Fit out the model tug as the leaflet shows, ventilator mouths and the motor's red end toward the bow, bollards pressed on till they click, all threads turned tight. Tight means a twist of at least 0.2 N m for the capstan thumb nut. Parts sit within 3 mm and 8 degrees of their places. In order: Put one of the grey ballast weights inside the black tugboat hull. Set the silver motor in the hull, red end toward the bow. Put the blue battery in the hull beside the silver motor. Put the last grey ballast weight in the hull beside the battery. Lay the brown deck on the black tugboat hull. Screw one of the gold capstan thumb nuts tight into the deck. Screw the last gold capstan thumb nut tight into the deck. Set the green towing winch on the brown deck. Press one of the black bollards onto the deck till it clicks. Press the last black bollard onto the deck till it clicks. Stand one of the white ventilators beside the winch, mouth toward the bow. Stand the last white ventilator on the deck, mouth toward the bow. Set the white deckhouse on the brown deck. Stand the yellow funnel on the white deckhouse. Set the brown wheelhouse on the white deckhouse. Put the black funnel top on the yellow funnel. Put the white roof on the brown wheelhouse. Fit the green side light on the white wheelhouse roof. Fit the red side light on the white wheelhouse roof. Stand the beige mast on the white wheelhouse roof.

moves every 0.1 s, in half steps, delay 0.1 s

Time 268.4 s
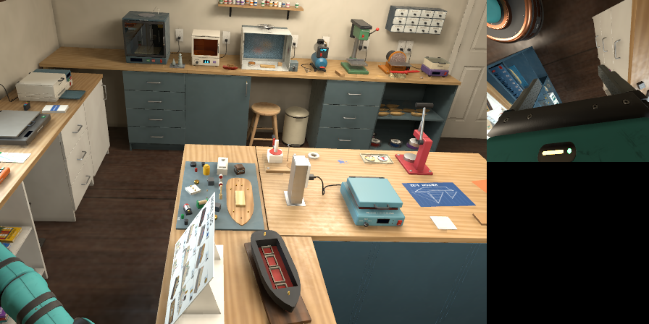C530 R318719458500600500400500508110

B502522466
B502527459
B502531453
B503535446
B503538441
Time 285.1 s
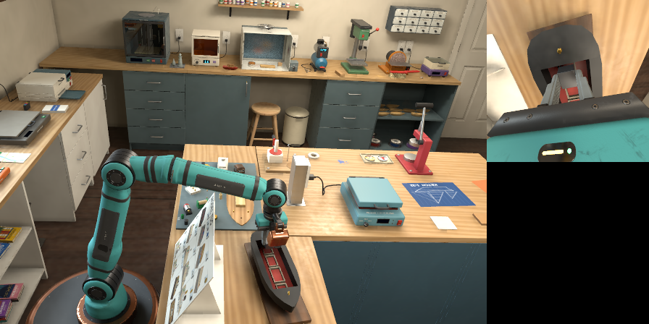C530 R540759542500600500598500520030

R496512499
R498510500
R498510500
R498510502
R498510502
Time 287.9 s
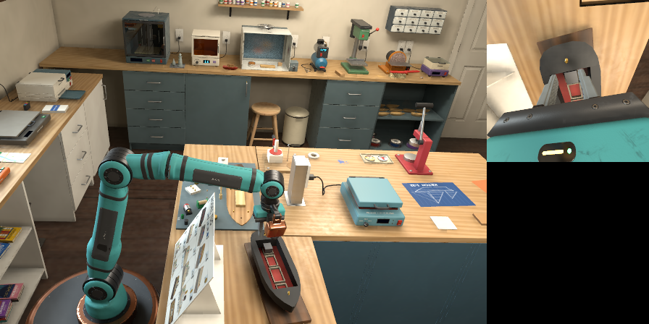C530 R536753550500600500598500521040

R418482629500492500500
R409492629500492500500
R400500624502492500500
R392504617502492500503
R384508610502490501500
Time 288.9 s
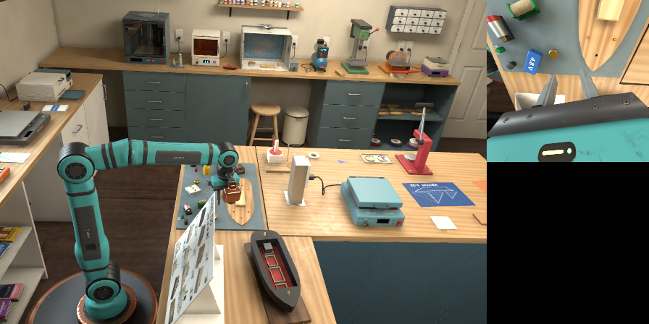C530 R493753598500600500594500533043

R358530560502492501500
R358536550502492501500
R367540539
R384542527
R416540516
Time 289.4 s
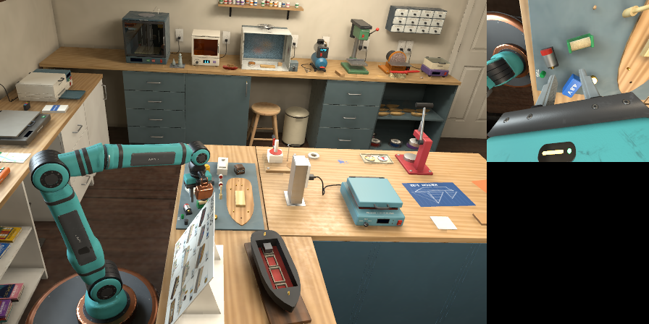C530 R464761609501600500593499538043

R448536507
R475524503499498502500
hold
hold
hold
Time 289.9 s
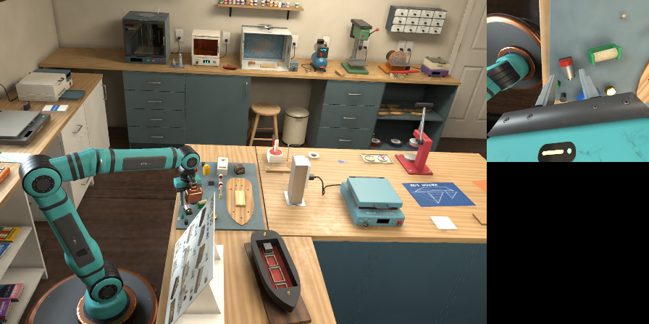C530 R455767611500600500592500538043

hold
hold
hold
R499498497
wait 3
R498510499
R498522499
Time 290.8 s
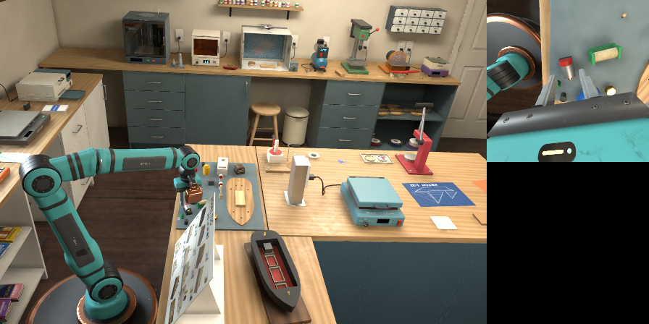C530 R455767610500600500592500539043

R498532499
R498536499
R498532499
R497524501
R497514501
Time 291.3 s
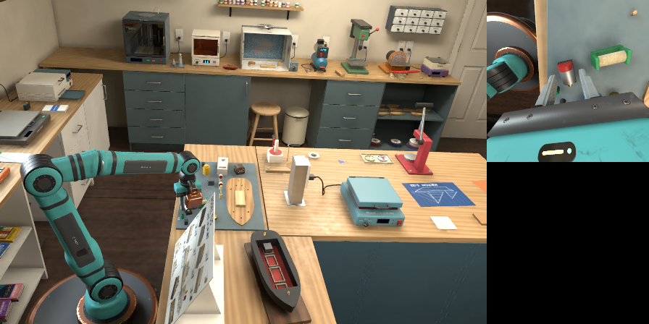C530 R455774610500600500592500539043

hold
hold
R498498499501500498476
hold
hold
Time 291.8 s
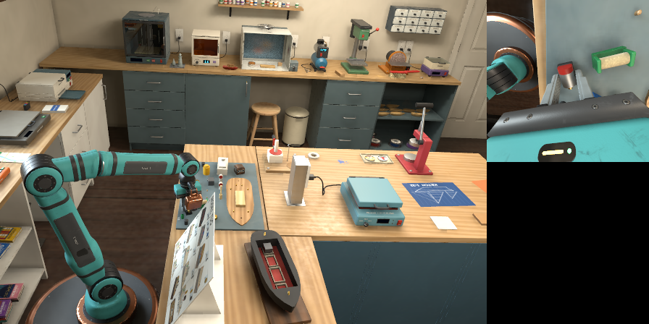C530 R455775611500600500592500539025

hold
hold
R498498499500500500493
R498498499500500500504
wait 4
R498484499
R503468499
R517448490
R540434478500498500500
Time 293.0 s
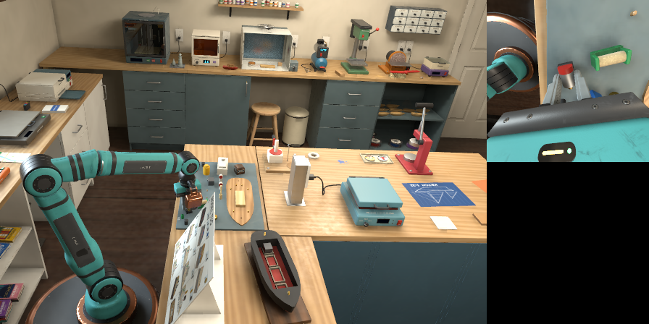C530 R456772610501600500592499539025

R573428461500488500500
R601428447500472500500
R620436437500448500500
R626444431500424500500
R624452430498406499500
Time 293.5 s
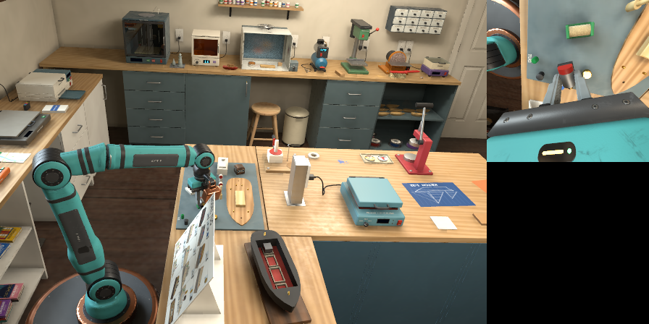C530 R474758601500600501583500556025

R621458429498396499500
R616462430500388497500
R611466429500384497500
R606470425499382498500
R601474424499382498500
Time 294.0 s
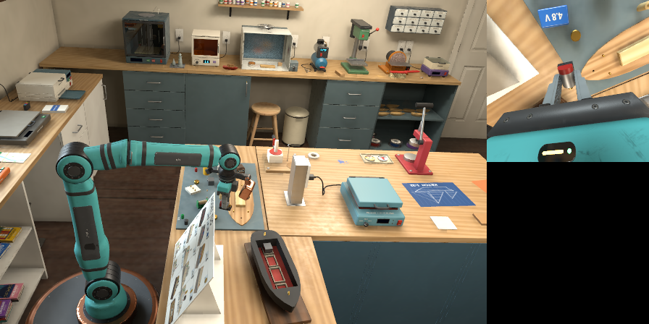C530 R502749585500600501510499599025

R597478420500382498500
R590480416500382498500
R585484408499382498500
R582490401498382499500
R576500392498382499500
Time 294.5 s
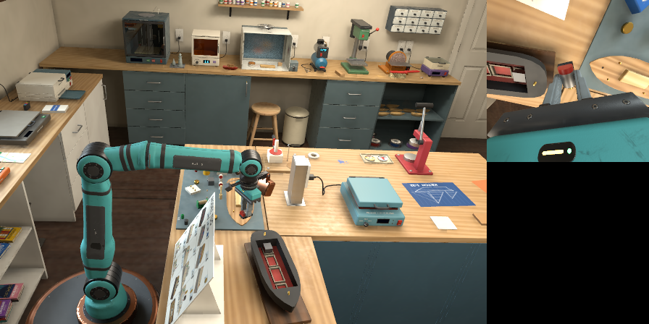C530 R521746566500600500430500572025

R572508383500384500500
R568518375500386500500
R567530368499392498500
R562544371499408498500
R554556384498432498500
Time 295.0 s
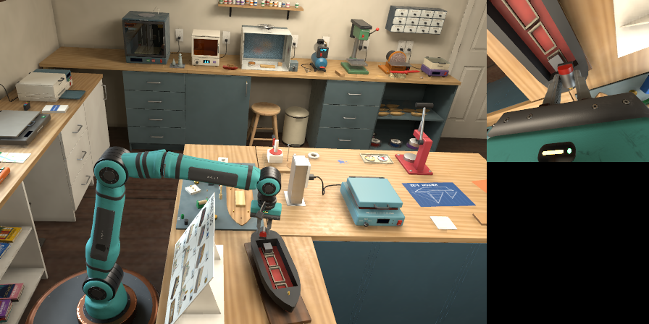C530 R537750540500600501400500499025

R539560413498456500500
R524554446
R510540475
hold
R500508500
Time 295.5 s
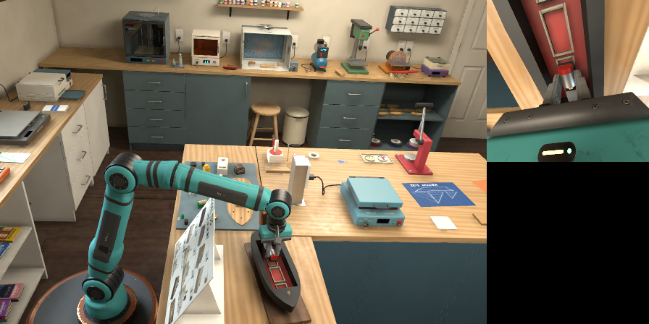C530 R543761528500600500402500479025

hold
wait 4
R497496504
hold
hold
hold
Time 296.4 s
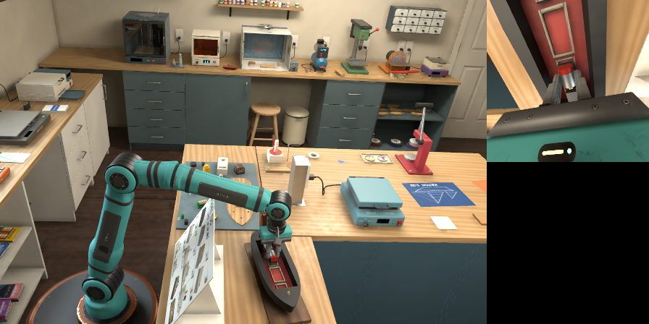C530 R543762528500600500402500480025

hold
R498500502
R498506502
R498510502
R498512502
R498510502
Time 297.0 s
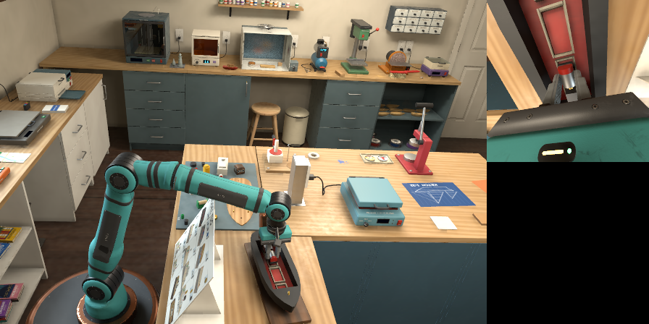C530 R542763528500600500402500480025

R498510502
R498510500
R498514502
R500512502
R498504502
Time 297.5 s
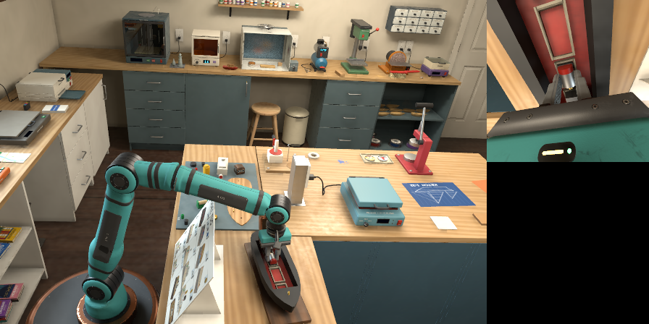C530 R543766528500600500402500480025

hold
hold
R498500502500500500510
R498498502
hold
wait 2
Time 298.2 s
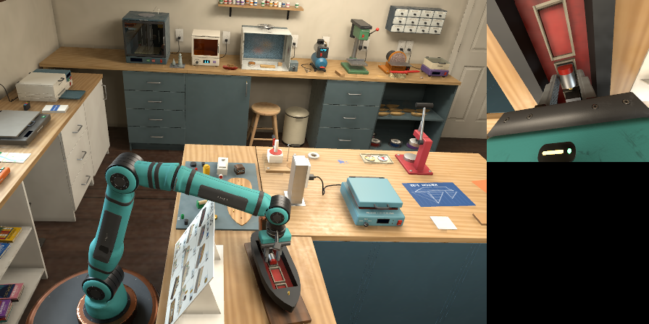C530 R542766528500600500402500480035

hold
R498480500
R498462502
R492448509
R486446519
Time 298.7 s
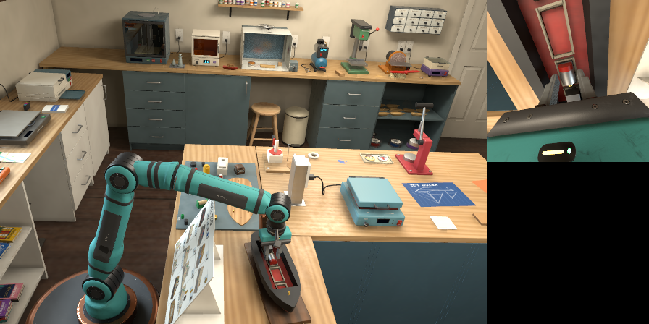C530 R542763528500600500402500480035

R466444544500502500500
R449442569500506500503
R428436593500512500500
R414432607500518500505
R407432614500522500500
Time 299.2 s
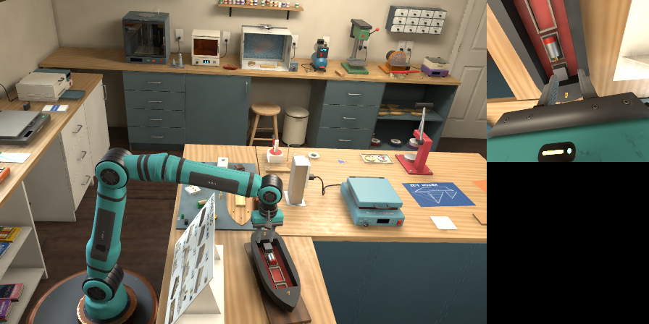C530 R531749543500600500401500485040

R400436615500524500503
R399440613502528500500
R393446610502528500500
R392456602502528500500
R391466595500528500505
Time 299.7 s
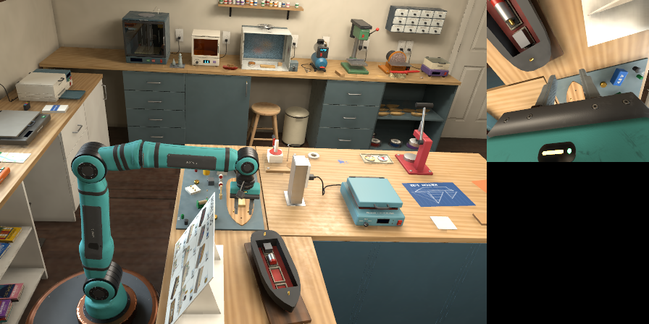C530 R510737566501600500400501505043

R388482590502528500500
R385500587502528502500
R386522580502526502500
R389546574500524502500
R398576565500522500500
